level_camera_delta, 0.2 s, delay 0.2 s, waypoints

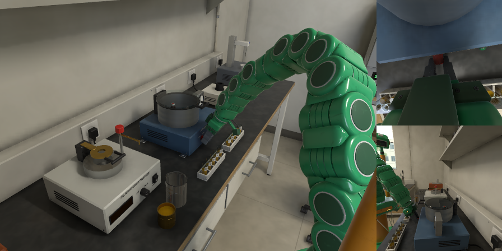R 94 613 984, -39 91 17, 49 5 87, 22. Camera 653, 1 49 87, 100 -2 0

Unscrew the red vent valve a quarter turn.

R500502500472501516492
